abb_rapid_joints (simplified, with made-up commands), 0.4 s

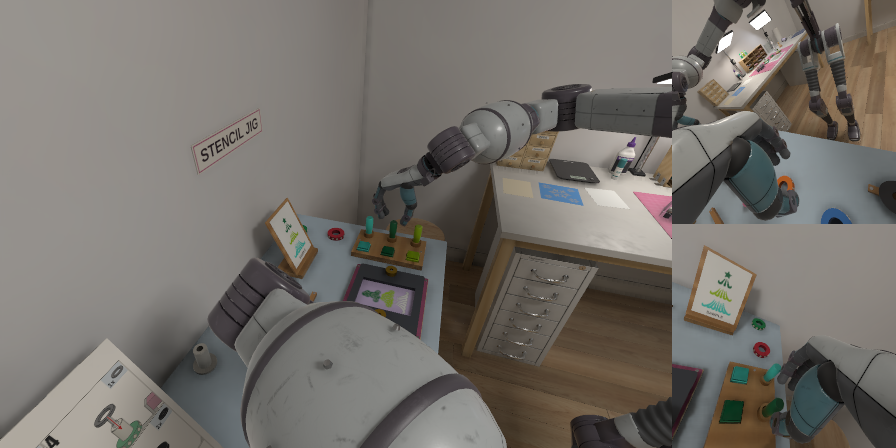R joints 71 70 -61 118 37 -80 80, 657 -412 103, -1 -2 -100, 85 -52 0, 45, tips 21 25 153, 34 91 154, 9 91 154. L joints 106 33 -96 77 124 -85 -101, 709 113 122, 0 0 -100, 76 64 0, 51, tips 21 -23 153, 34 -93 155, 9 -94 154. Torso joints 485. Base. Camera 693 402 625, 13 -81 -57, -99 -16 1
T_ROB_R: MoveAbsJ [70.9,70.4,-61.1,118.2,36.8,-79.9,80.2], v10, fine, tool0;
T_ROB_R: g_MoveTo 44.9;
T_ROB_R: Set_thumb [20.9,25.5,152.7];
T_ROB_R: Set_index [33.7,90.5,154.2];
T_ROB_R: Set_middle [9.1,91.0,153.9];
T_ROB_L: MoveAbsJ [106.4,33.4,-96.2,76.8,124.2,-85.5,-100.9], v10, fine, tool0;
T_ROB_L: g_MoveTo 50.5;
T_ROB_L: Set_thumb [21.1,-22.5,152.9];
T_ROB_L: Set_index [33.5,-93.4,154.8];
T_ROB_L: Set_middle [9.5,-93.5,154.5];
Set_torso [485.4];
Set_base [0.0,0.0,0.0];

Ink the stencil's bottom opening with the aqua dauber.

T_ROB_R: MoveAbsJ [74.9,65.9,-61.5,109.8,39.4,-78.7,75.5], v150, fine, tool0;
T_ROB_R: g_MoveTo 45.0;
T_ROB_R: Set_thumb [21.0,25.8,152.7];
T_ROB_R: Set_index [33.7,90.6,154.2];
T_ROB_R: Set_middle [9.0,90.4,153.9];
T_ROB_L: MoveAbsJ [106.5,33.5,-96.2,77.1,124.2,-85.4,-100.8], v10, fine, tool0;
T_ROB_L: g_MoveTo 50.4;
T_ROB_L: Set_thumb [21.0,-22.7,152.9];
T_ROB_L: Set_middle [9.5,-93.6,154.4];
